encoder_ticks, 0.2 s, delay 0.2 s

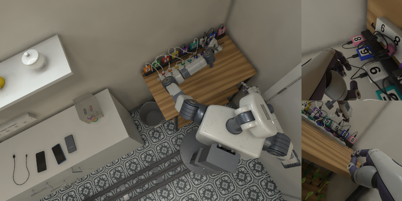R joints 1 37 -33 117 31 -23 1, 471 -69 854, 42 39 -82, 62 54 57, 0, tips 33 78 94, 28 110 122, 6 40 64, -10 37 59, -22 37 54. L joints 37 39 -40 98 -4 -60 -12, 689 319 968, 53 71 -47, -80 60 -2, 14, tips 17 -26 107, 17 -68 108, 7 -43 74, -10 -40 66, -21 -39 60. Torso joints 722. Base. Camera -222 175 2256, 23 25 -94, 42 -90 -13
2057,2466,1667,3383,2397,1787,2057,0,33,78,94,28,110,122,6,40,64,-10,37,59,-22,37,54,2463,2487,1593,3167,2006,1369,1912,14,17,-26,107,17,-68,108,7,-43,74,-10,-40,66,-21,-39,60,722,0,0,2048

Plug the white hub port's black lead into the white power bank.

2058,2465,1667,3382,2397,1786,2057,0,33,78,94,28,109,122,6,40,64,-10,38,58,-22,37,54,2402,2537,1609,3384,2001,1217,1930,14,17,-26,107,17,-68,108,7,-44,74,-10,-40,65,-21,-39,60,722,0,0,2048
